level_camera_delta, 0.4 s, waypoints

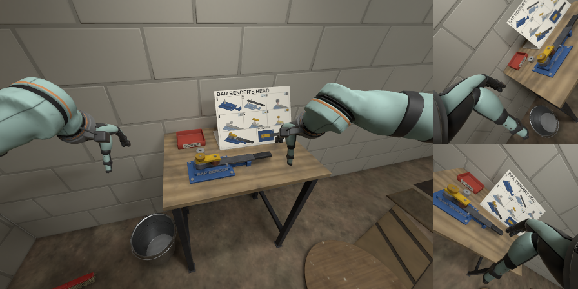R 196 302 371, 0 100 0, -1 0 100, 81, tips 13 -10 103, 18 89 104, 3 90 105. L -259 283 327, 0 100 0, 1 0 -100, 81, tips 13 10 103, 18 -89 104, 3 -89 105. Base. Camera 549, 0 60 80, 100 0 0

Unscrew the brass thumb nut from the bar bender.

R501504506499500500500 L501504507499500500500 B576485491
